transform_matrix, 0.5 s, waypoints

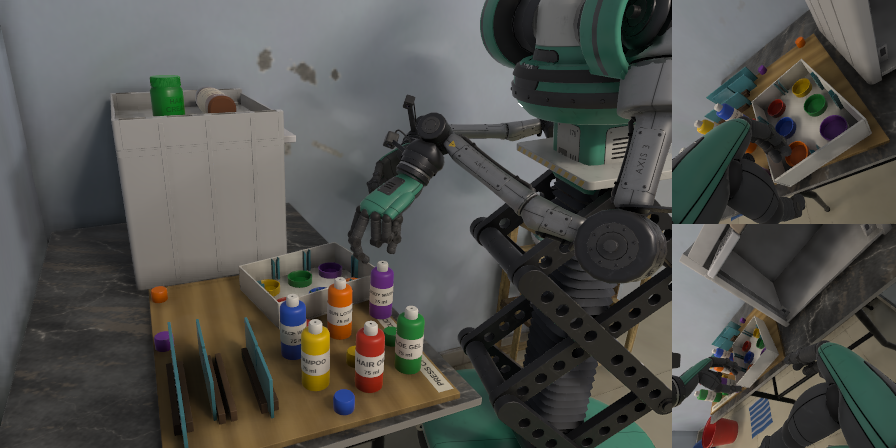R 305 -161 834, -4 98 -20, 93 -3 -37, 96, tips 15 -12 123, 21 106 124, 4 106 125, -13 107 122, -28 104 102. L 390 77 778, 0 0 -100, -89 -45 0, 46, tips 15 -16 124, 23 -77 125, 6 -77 125, -10 -40 66, -22 -39 60. Base. Camera 529 879 1146, -8 -93 -37, -100 8 1
right matrix: 0.365 0.930 -0.045 0.305 0.198 -0.030 0.980 -0.161 0.910 -0.366 -0.195 0.834; gripper: 0.096; thumb: 0.015 -0.012 0.123; index: 0.021 0.106 0.124; middle: 0.004 0.106 0.125; ring: -0.013 0.107 0.122; little: -0.028 0.104 0.102
left matrix: 0.455 -0.891 0.000 0.390 -0.891 -0.455 0.002 0.077 -0.002 -0.001 -1.000 0.778; gripper: 0.046; thumb: 0.015 -0.016 0.124; index: 0.023 -0.077 0.125; middle: 0.006 -0.077 0.125; ring: -0.010 -0.040 0.066; little: -0.022 -0.039 0.060
base: 0.000 0.000 0.000

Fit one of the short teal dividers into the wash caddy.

right matrix: 0.365 0.930 -0.045 0.305 0.198 -0.031 0.980 -0.161 0.910 -0.366 -0.195 0.834
left matrix: 0.455 -0.891 -0.001 0.391 -0.891 -0.455 0.003 0.077 -0.003 -0.001 -1.000 0.802; gripper: 0.039; thumb: 0.015 -0.022 0.124; index: 0.023 -0.072 0.125; middle: 0.006 -0.072 0.125; ring: -0.010 -0.040 0.067; little: -0.021 -0.039 0.060
